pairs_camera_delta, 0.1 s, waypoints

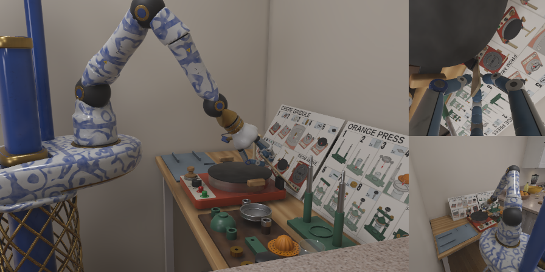R 199 73 1122, 66 66 35, 70 -72 3, 23, tips 0 -19 147, 18 10 146, -16 10 147. Base. Camera 462, 0 -98 -22

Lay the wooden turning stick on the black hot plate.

position x=+2 y=+1 z=+0 rotation rx=+0.3 ry=+0.3 rz=+0.0 grip=-14 thumb thumb_x=+0 thumb_y=+7 thumb_z=+0 index index_x=-7 index_y=-4 index_z=+0 middle middle_x=+7 middle_y=-3 middle_z=+0 | base forward=+0 left=+0 turn_left=+0.0
